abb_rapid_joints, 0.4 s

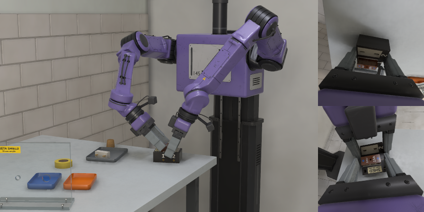R joints 103 -5 28 54 41 -73 87, 546 62 56, -30 64 -71, 90 43 0, 66. L joints 123 16 25 99 -18 -22 -38, 538 91 34, 18 -37 -91, 90 43 0, 70. Torso joints 720. Camera 1996 1089 494, -80 -58 -17, -58 81 0
T_ROB_R: MoveAbsJ [103.3,-5.0,27.6,54.3,40.9,-73.2,87.2], vmax, fine, tool0;
T_ROB_R: g_MoveTo 65.7;
T_ROB_L: MoveAbsJ [123.2,15.6,25.4,98.7,-18.2,-22.1,-37.8], vmax, fine, tool0;
T_ROB_L: g_MoveTo 69.6;
Set_torso [719.7];

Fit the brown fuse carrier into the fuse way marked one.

T_ROB_R: MoveAbsJ [104.1,-4.6,27.8,54.7,41.0,-74.1,87.9], vmax, fine, tool0;
T_ROB_L: MoveAbsJ [122.8,15.5,25.3,98.5,-18.3,-22.1,-37.8], vmax, fine, tool0;
T_ROB_L: g_MoveTo 59.5;
